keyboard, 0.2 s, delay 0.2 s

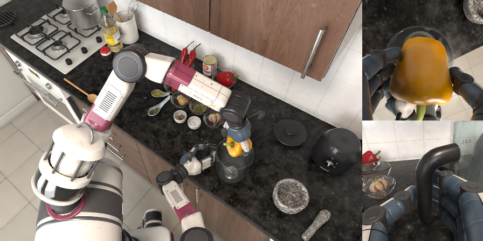R 56 1048 587, 75 7 66, 66 -5 -75, 5, tips 0 -12 145, 23 10 146, 0 10 146, -23 11 147. L 152 893 521, 16 98 6, 33 0 -94, 67, tips 0 42 145, 23 -35 146, 0 -43 147, -23 -45 147. Camera 1175, -5 82 57, 100 6 0

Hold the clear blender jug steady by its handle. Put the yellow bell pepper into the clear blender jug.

R> z19 L> x15
